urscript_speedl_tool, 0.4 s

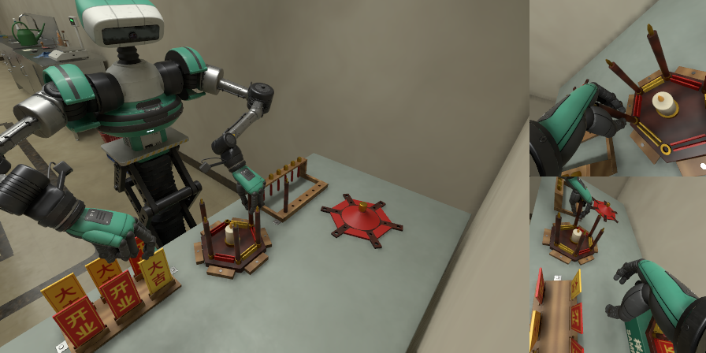R -285 449 394, 0 100 1, 98 -1 22, 52, tips 15 13 124, 24 80 125, 6 81 125, -10 40 66, -22 39 59. L -49 582 697, 2 100 1, -80 1 60, 7, tips 15 -34 124, 24 -56 126, 6 -55 126, -10 -43 56, -22 -42 51. Base. Camera 689, 0 55 83, 100 1 0

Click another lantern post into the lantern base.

speedl(in_tool([0.000, 0.000, 0.000, 0.00, 0.00, 0.00]), a=5) # right
rq_move(116) # right
set_thumb([0.000, 0.000, 0.000]) # right
set_index([0.000, 0.000, 0.000]) # right
set_middle([0.000, 0.000, 0.000]) # right
set_ring([0.000, 0.000, 0.000]) # right
set_little([0.000, 0.000, 0.000]) # right
speedl(in_tool([0.001, 0.000, 0.027, 0.00, 0.00, 0.00]), a=5) # left
rq_move(255) # left
set_thumb([0.000, 0.000, 0.000]) # left
set_index([0.000, 0.000, 0.000]) # left
set_middle([0.000, 0.000, 0.000]) # left
set_ring([0.000, 0.000, 0.000]) # left
set_little([0.000, 0.000, 0.000]) # left
set_base([0.000, 0.000, 0.000])
